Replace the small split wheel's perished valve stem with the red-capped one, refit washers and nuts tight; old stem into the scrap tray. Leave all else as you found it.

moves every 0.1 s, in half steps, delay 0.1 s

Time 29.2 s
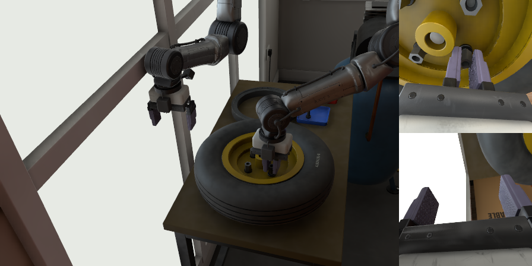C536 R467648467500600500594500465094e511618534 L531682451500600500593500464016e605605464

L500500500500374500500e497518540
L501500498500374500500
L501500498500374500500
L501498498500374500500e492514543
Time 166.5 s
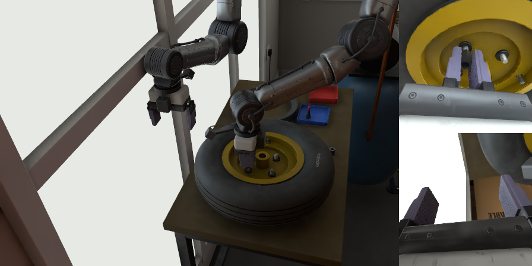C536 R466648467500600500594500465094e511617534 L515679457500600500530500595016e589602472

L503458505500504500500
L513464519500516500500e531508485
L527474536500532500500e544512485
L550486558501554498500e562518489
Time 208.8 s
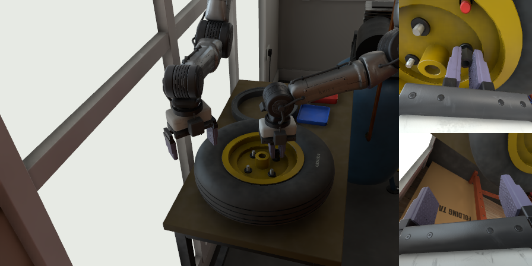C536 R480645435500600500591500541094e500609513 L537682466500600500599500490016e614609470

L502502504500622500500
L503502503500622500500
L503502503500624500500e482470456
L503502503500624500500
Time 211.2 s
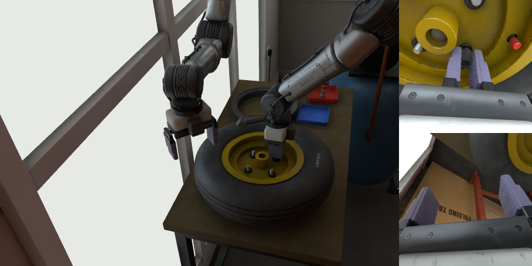C536 R480645435500600500591500541094e500610513 L537683466500600500542500591016e585575441

hold
Le510508501
L497498503500500500510
L497498503500500500508e510508501
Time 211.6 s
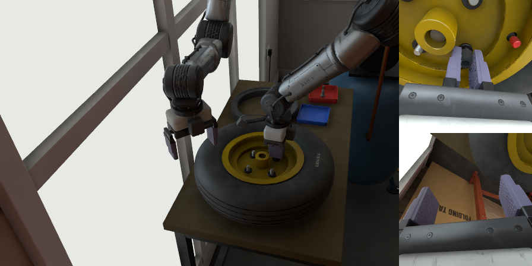C536 R480645435500600500591500541094e500609513 L537683466500600500543500590016e585575441

L497498503502500501500
hold
hold
hold
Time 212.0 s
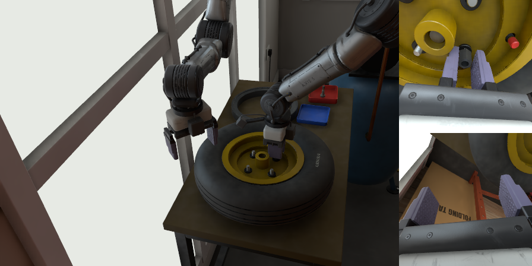C536 R480645435500600500591500541094e500609513 L537682467500600500543500590024e587577441

L501500498500492500500
L503500500500450500500
L504500501500404500500
L506502500500378500500e556548508
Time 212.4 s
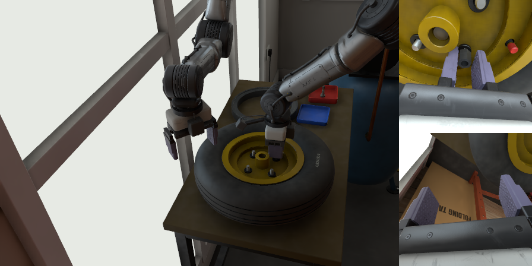C536 R480645435500600500591500541094e500609513 L537682467500600500522500598024e588577441

L503502503500374500500
L503502503500374500500
L499500502500374500500
L497500500500374500500
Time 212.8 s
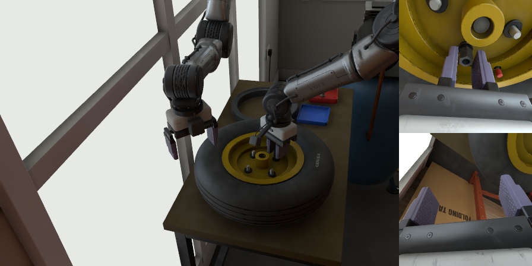C536 R480645435500600500591500541094e500609513 L538682467500600500437500578024e598586444

L497500500500374500500
L497500500500374500500
L500500497500374500500
L500500497500374500500
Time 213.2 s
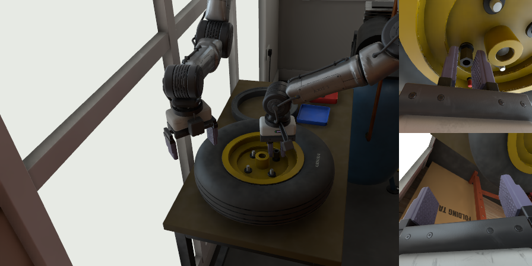C536 R480645435500600500591500541094e500609513 L537682467500600500400500500024e605594449

L500502497500374500500e522530532
L503502497500374500500
L503500497500374500500
L504500501500374500500
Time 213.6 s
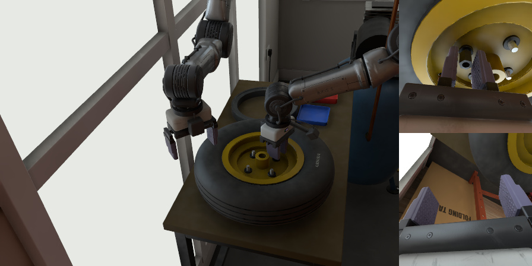C536 R480645435500600500591500541094e500609513 L537682466500600500438500422024e610601456

L502500504500374500500
L502500504500374500500e514530549
L500500503500374500500
L499500502500374500500
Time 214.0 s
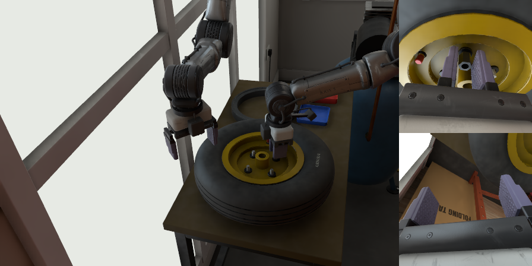C536 R480645435500600500591500541094e500609513 L538682467500600500523500403024e615607465

L497500503500374500500
L496500502500374500500e496522557
L497500500500376500500
L497500497500374500500
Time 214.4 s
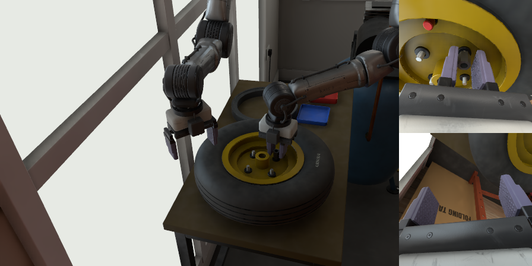C536 R480645435500600500591500541094e500609513 L537682467500600500590500457024e615613477

L498502499500374500500
L498502499500374500500e483510559
L501500498498374499500
L501500498498378499500e480504554
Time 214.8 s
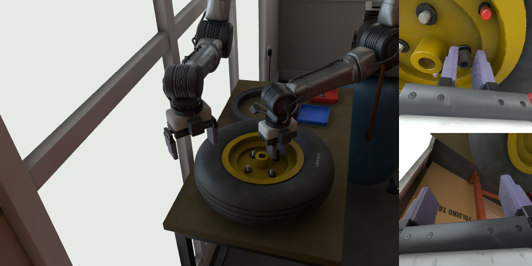C536 R480645435500600500591500541094e500609513 L537683467500600500590500544024e613616490

L499500502500384500476e480502548
L500500500500424500500
L500500500500468500500
hold
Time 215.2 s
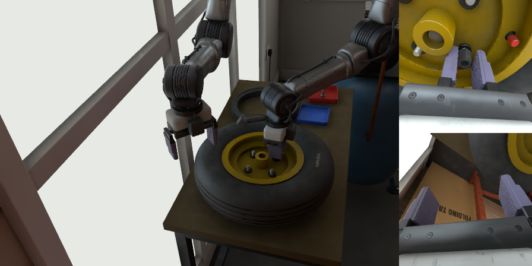C536 R480645435500600500591500541094e500609513 L537682467500600500544500590024e609616500

hold
hold
L500500503500506500500
L499500502500546500500
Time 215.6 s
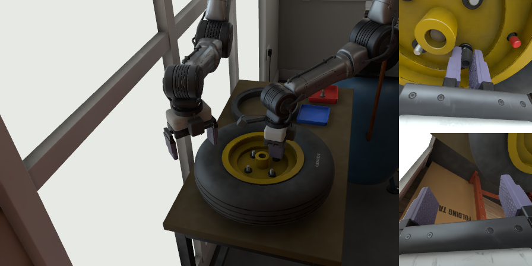C536 R480645435500600500591500541094e500609513 L537682467500600500543500590016e609616500

L499500502500592500500
L499500502500620500500e525496434
L500500503500624500500
L500500503500624500500
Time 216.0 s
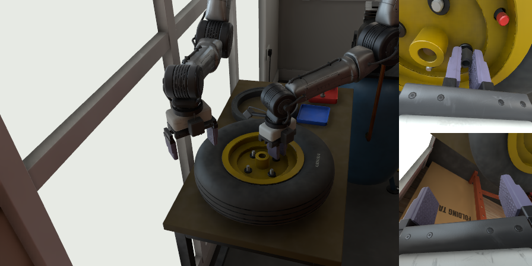C536 R480645435500600500591500541094e500609513 L537683466500600500588500547016e612616492

L502500504500626500500e513486435
L502500504500626500500
L502500504500624500500
L503498505500624500500
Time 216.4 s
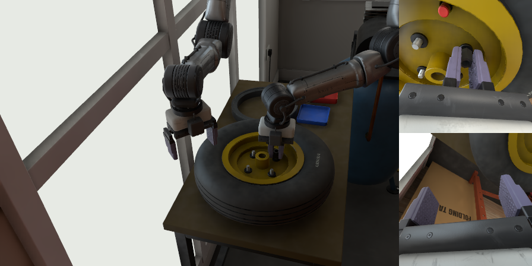C536 R479645435500600500591500541094e500610513 L537683466500600500592500461016e614613479

L505498504500626500500e499474439
L505498504500626500500
L506498502500626500500
L506498502500624500500
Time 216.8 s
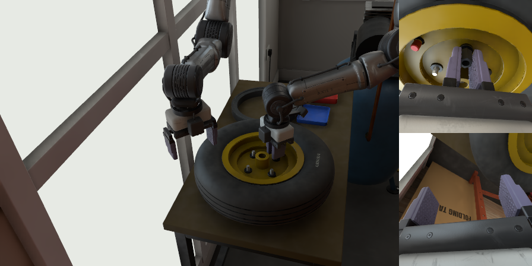C536 R479645435500600500591500541094e500609513 L536683467500600500527500404016e613608467

L506498502500624500500
L507498501500624500500e485466450
L506498500500626500500
L506498500500626500500
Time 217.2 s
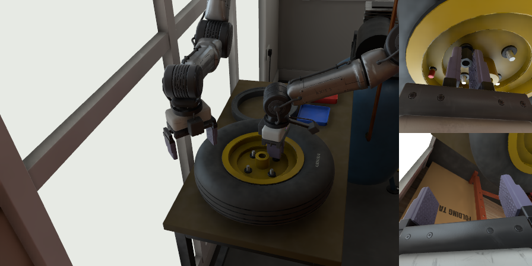C536 R479645435500600500591500541094e500609513 L536683467500600500443500418016e610602458

L504498498500624500500
L504498498500624500500
L503498497499626502500
L503498497499626502500e470462467
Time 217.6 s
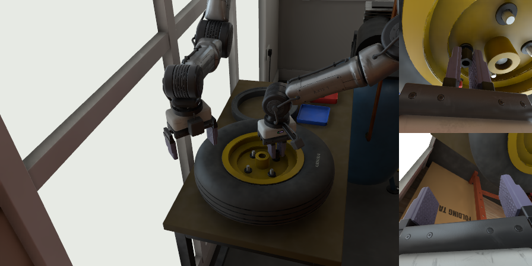C536 R479645435500600500591500541094e500609513 L537683467500600500400500493016e606596450

L503498497500626500500
L500498497500624500500
L500498497499624502500
L498498499499626502500
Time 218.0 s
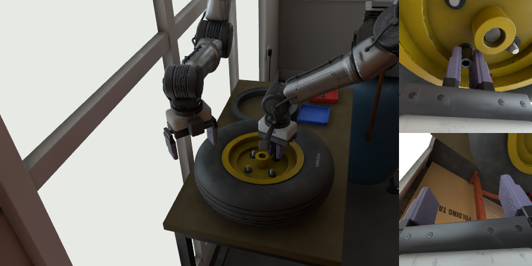C536 R480645435500600500591500541094e500609513 L537683467500600500431500573016e599588445

L498498499500626500500
L497498500502626501500e461462488
L497498500502620501500
L497498503502580501500
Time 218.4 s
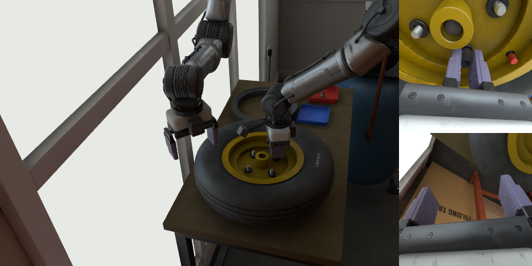C536 R480645435500600500591500541094e500609513 L537683467500600500514500599016e592581442

L497498503502534501500
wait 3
L497498503500500500510
L497498503500500500508
hold
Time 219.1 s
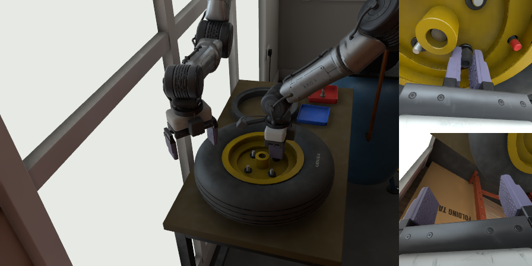C536 R480645435500600500591500541094e500609513 L537683466501600499538500592016e589579442

hold
hold
hold
L501500498500490500500
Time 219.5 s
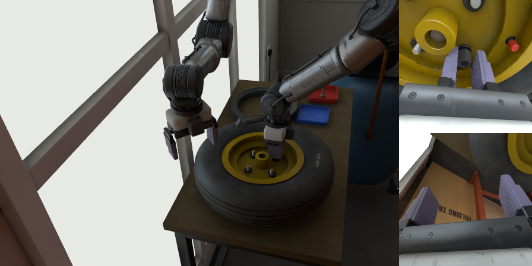C536 R480645435500600500591500541094e500609513 L537683467500600500538500592024e589579442

L503500500500450500500
L504500501500404500500
L504502501500380500500
L503502503500374500500
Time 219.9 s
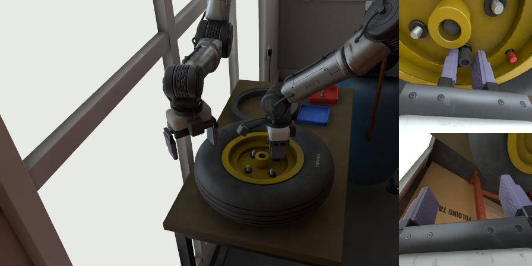C536 R480645435500600500591500541094e500609513 L538683467500600500494500600024e592581442

L500500503500374500500e534532513
L499500502500374500500
L496500499500374500500
L498502499500374500500
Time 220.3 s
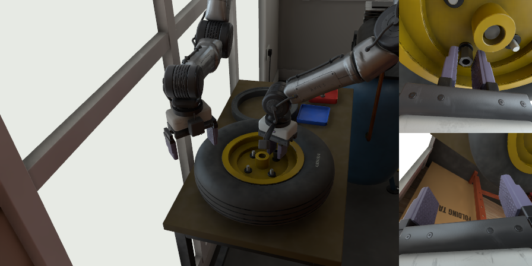C536 R480645435500600500591500541094e500610513 L537683467500600500419500558024e599588445

L498500499500374500500
L498500499500374500500
L500500497498374499500e525530529
L501500498498374499500
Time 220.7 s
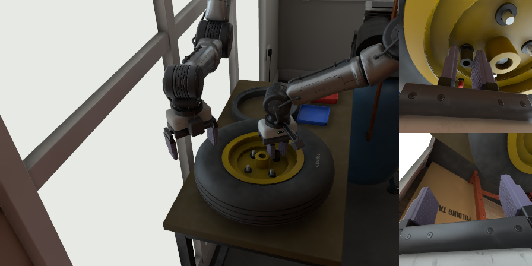C536 R480645435500600500591500541094e500609513 L537683467500600501404500472024e606596450

L503500497500374500500
L503502500500374500500
L503502500500374500500
L500500503500374500500e519530542
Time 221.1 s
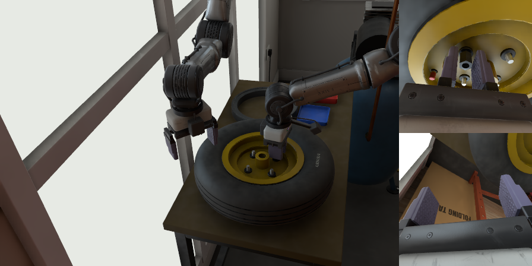C536 R480645435500600500591500541094e500609513 L538683467500600500462500408024e611602458

L502500504500374500500
L500500503500374500500
L499500504500374500500
L497500503498374499500e503522555
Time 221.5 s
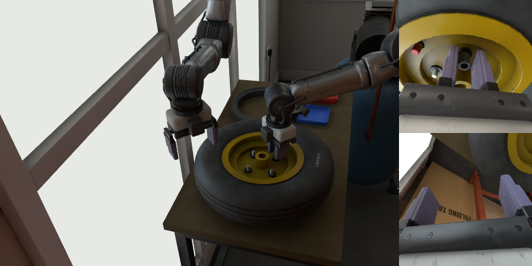C536 R480645435500600500591500541094e500610513 L538683467500600501548501413024e615609468

L497500500498374499500
L497500497500374500500
L498500499500374500500
L498502499500374500500e491514560
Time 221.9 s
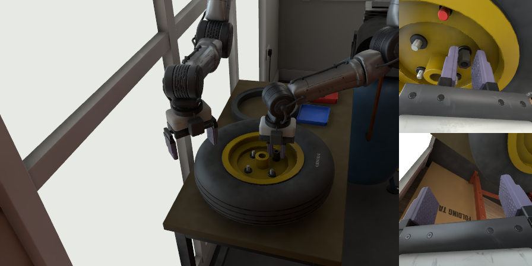C536 R480645435500600500591500541094e500609513 L537683467500600501599500484024e615613480

L498500499498376499500
L500500497498376499500
L500500500500374500500
L499500502499382502476e479502558
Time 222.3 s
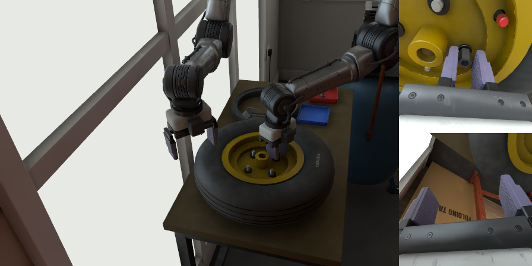C536 R480645435500600500591500541094e500609513 L537683467500600501574499567024e612616493

L500500500498424499500
L500500500498470499500
hold
hold
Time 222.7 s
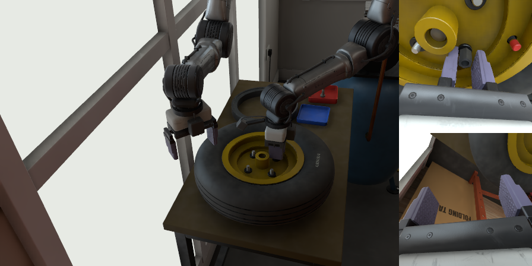C536 R480645435500600500591500541094e500609513 L537683467500600500537500593020e608616501

hold
L499500502500510500500
L499498502502550501500
L499498502502596501500
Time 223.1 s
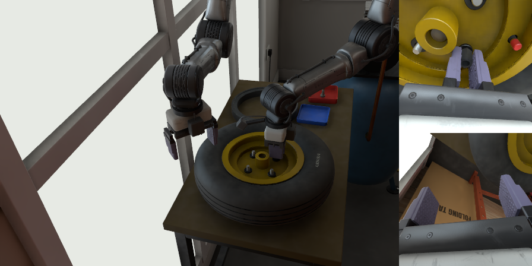C536 R480645435500600500591500541094e500609513 L537683467500600500542500591016e609616501

L499498502500620500500e525498437
L500498503500626500500
L500498503500624500500
L502498504500626500500e513484435
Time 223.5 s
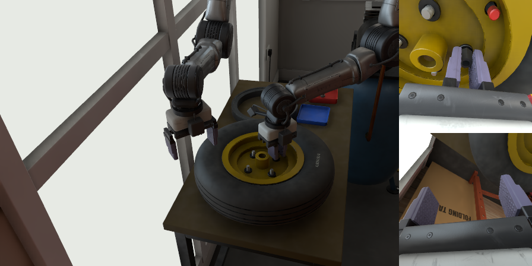C536 R480645435500600500591500541094e500610513 L537683466500600500596500529016e613616489

L502498504500624500500
L502498504500624500500
L503498505501626498500
L505498504501626498500e499476439
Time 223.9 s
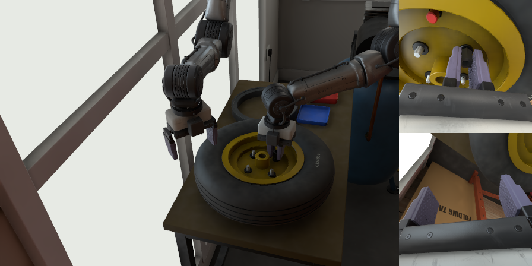C536 R479645435500600500591500541094e500609513 L536683466500600500589500454016e614612477

L505498504500624500500
L506498502500624500500
L506498502500626500500
L506498502500626500500e487468447
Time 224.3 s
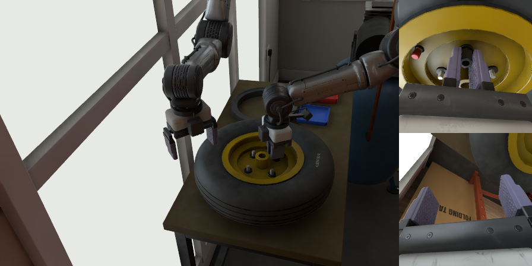C536 R479645435500600500591500541094e500609513 L536683467500600500509500400016e613607466

L507498501498626499500
L506498500498624499500
L506498500500624500500
L504498498500626500500
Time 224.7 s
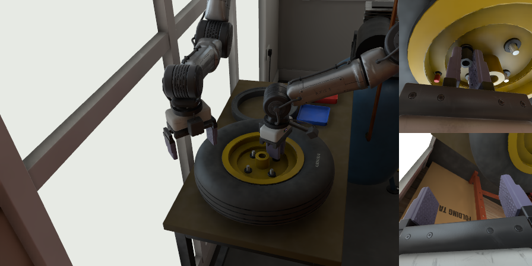C536 R479645435500600500591500541094e500609513 L536683467500600500428500430016e609601456

L504498498499626502500
L503498497499624502500e473462464
L503498497499624502500
L503498497499626502500
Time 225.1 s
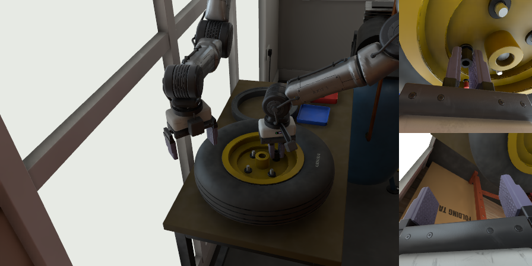C536 R480645435500600500591500541094e500609513 L537683467500600501401500512016e604594449

L500498497499626502500
L500498497499626502500
L498498499499626502500
L498498499499626502500
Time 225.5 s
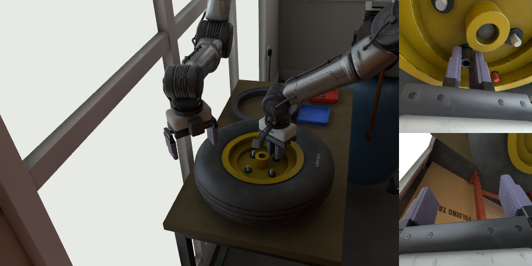C536 R480645435500600500591500541094e500609513 L537683467501600500447500585016e598587444

L497498500500626503500e461462488
L497498500502618501500
L496498502502576501500
L497498503
